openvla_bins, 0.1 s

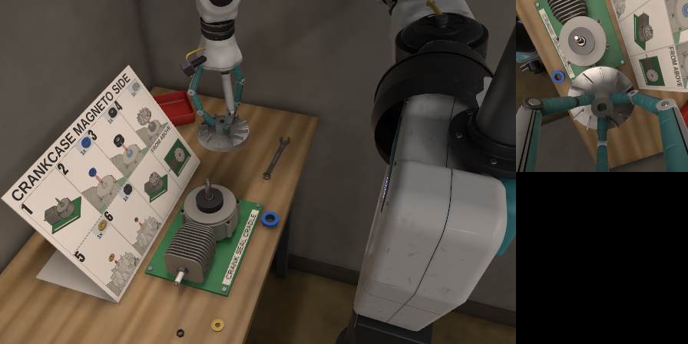R -74 -103 938, -2 71 71, -36 -66 66, 25, tips 0 -18 199, 16 9 199, -17 11 199. Base. Camera 815, 0 -70 -71

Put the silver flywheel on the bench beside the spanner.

130 133 144 128 128 128 15 128 128 128 128 128 128 128 128 128 128 128 128
